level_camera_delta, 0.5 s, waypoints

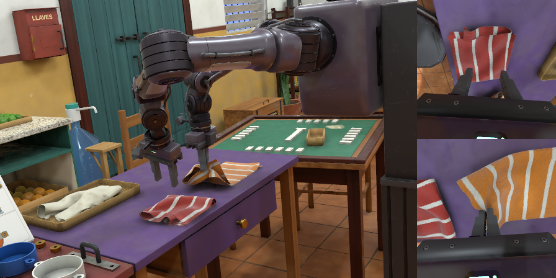R -63 460 1511, -2 100 3, 56 -2 83, 3. L -165 425 1308, 1 95 32, -80 -18 57, 50. Base. Camera 1341, -3 24 97, 99 11 0

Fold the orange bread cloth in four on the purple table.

R523458533488500523498 L501500500501500500500 B501500500
